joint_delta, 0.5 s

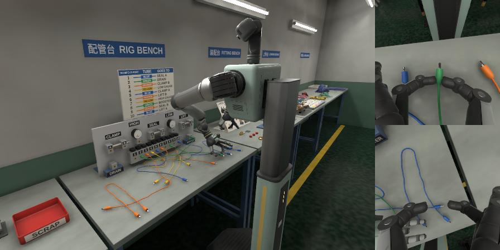R joints 99 52 -123 139 -71 -27 -78, 369 -257 138, 18 -7 -98, -34 -94 0, 36, tips 0 -28 129, 23 103 129, 0 26 131, -23 99 132. L joints 73 -1 -117 80 -63 30 71, 268 -53 27, -67 -6 -74, 10 98 -17, 8, tips 0 16 128, 23 -103 128, 0 -9 131, -23 -103 128. Torso joints 868. Base. Camera -459 1011 637, 67 -68 -29, -72 -70 -2

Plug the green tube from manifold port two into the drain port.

R500500500500500499500501t500500500m500500500r500505496 L608571478630540548169492t500483490i500500500m500526479r500499500 B500500500
